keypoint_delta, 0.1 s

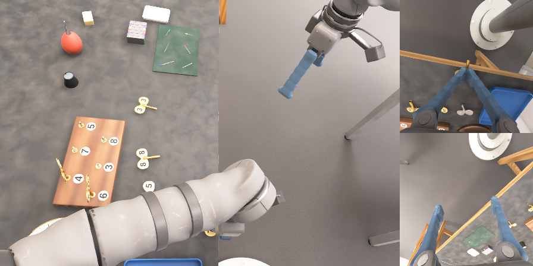R 307 512 447, 0 100 0, -67 0 -74, 124. L 123 685 139, 0 100 0, 1 0 -100, 0. Camera 702, 11 87 47, 99 -13 0

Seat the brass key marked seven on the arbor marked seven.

R500500500 L504496500502500484505500512
